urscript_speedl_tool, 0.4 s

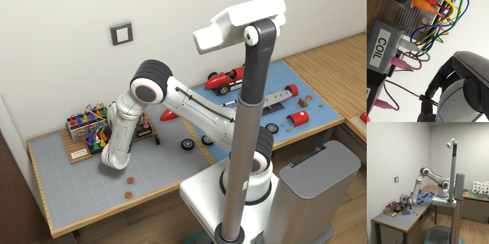R -197 1134 1156, 61 15 78, -77 -13 62, 0, tips 25 52 154, 26 78 157, 9 64 89, -15 61 79, -31 60 72. Base. Camera 1269, -1 73 69, 100 1 0

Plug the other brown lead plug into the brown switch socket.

speedl(in_tool([0.003, -0.043, -0.024, 0.91, 0.19, 0.03]), a=5)
rq_move(255)
set_thumb([0.000, 0.000, 0.000])
set_index([0.000, 0.000, 0.000])
set_middle([0.000, 0.000, 0.000])
set_ring([0.000, 0.000, 0.000])
set_little([0.000, 0.000, 0.000])
set_base([0.000, 0.000, 0.000])
